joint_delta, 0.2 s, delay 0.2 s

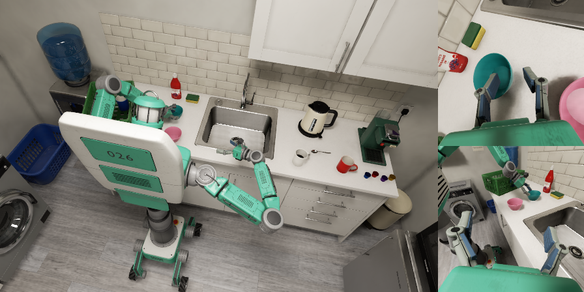R joints 111 117 71 139 -31 -48 129, 294 -330 242, 37 90 -23, 86 -43 -28, 116. L joints 124 6 29 103 25 17 102, 611 64 88, 59 -37 -72, -72 -65 -26, 46. Torso joints 377. Base. Camera -701 -441 1467, 62 9 -78, 20 -98 5

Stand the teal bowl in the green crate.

R500501500500500499499500 L421494509431477506487460 B500500500
